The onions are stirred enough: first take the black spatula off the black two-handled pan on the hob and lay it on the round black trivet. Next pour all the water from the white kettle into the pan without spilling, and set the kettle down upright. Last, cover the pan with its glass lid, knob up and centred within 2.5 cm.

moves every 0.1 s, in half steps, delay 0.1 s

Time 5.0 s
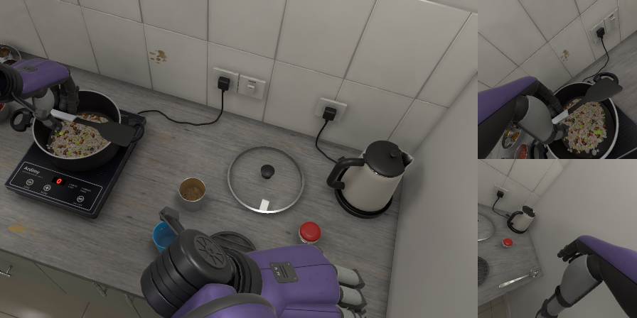C558 R536704297514597483594492533168t526481716i537682718m507683719r478684713l451681680e528609183 L391762445500600500469500405038t527451718i536388720m507386720r478384713l452380691e272651357

Lt499495500i500507500m500506500r500505500l500505500
Lt500495500i500507500m500506500r500505500l500505500
Lt500495499i500507499m500506499r500505500l500505500
Lt500495499i500508499m500506499r500505500l500505500
Lt500499500i500502500m500505500r500505500l500505500
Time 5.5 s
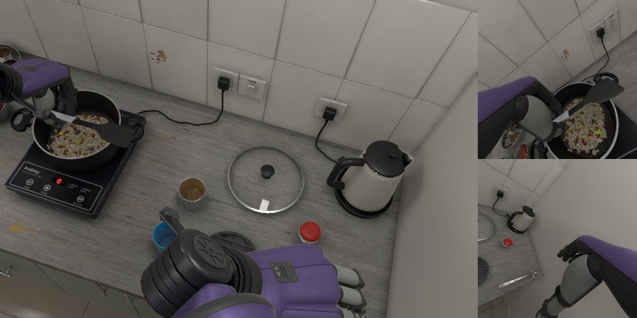C558 R536704297514597483594492533168t526481716i537682718m507683719r478684713l451681680e528609183 L391762445500600500469500405021t526444718i537398720m507395719r478392713l451388691e272651357

Lt500501500m500504500r500505500l500505500
Lm499500500r500505500l500505500
Lt501492498i500506498m500500499r500509500l500509500
Lt501485496i500509497m500501499
Lt502481495i500511496m500504498r500503499
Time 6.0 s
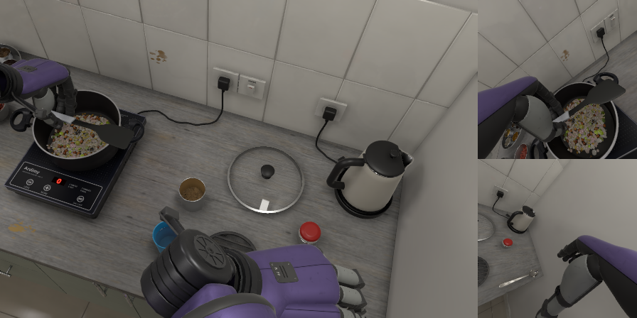C558 R536704297514597483594492533168t526481716i537682718m507683719r478684713l451681680e528609183 L391762445500600500469500405019t526445718i537400720m507398719r478401713l451399691e272651357

Lr500503499
hold
Lt501483495r500502499
Lr500503499
hold
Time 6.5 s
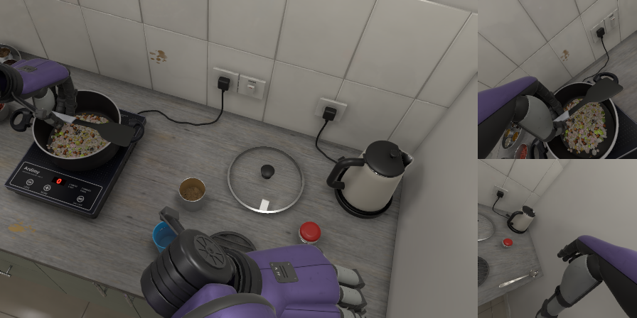C558 R536704297514597483594492533168t526481716i537682718m507683719r478684713l451681680e528609183 L391762445500600500469500405017t527443717i537400720m507400718r478402713l451401691e272651357

L496484499
L494458500
L509438495500504500500e515506524
L536432489500512500500e524516542
L567450484500520500500
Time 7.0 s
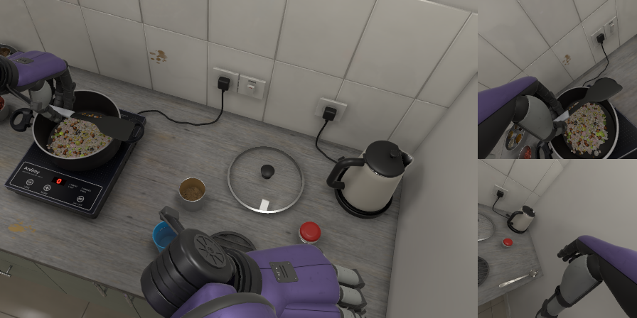C558 R536704297514597483594492532168t526481716i537682718m507683719r478684713l451681680e528609183 L393752444500600500467500406017t527443717i537400720m507400718r478403713l451401691e271650354

L591478482498528501500
L602502476498530501500t499483495r501503499
L603508473500530500500
R497498499 L598508467501530497500
L595508457501532496500
